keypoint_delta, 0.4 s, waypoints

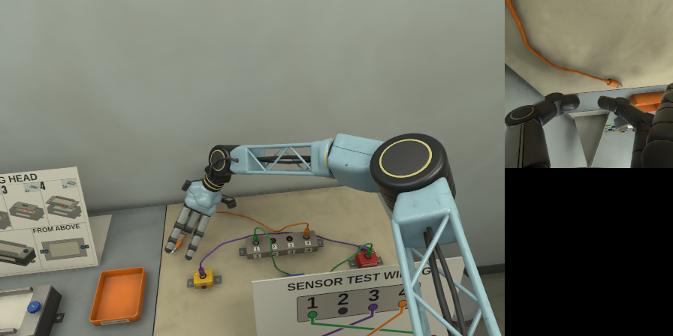R -245 819 620, -57 81 -10, 2 -11 -99, 28, tips 0 -27 158, 30 125 157, 0 24 160, -30 124 157. Base. Camera 1719, -3 69 72, 100 4 0

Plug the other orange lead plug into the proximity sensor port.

R484486498506508466544512464t500500500i500499500m500500500r500500499
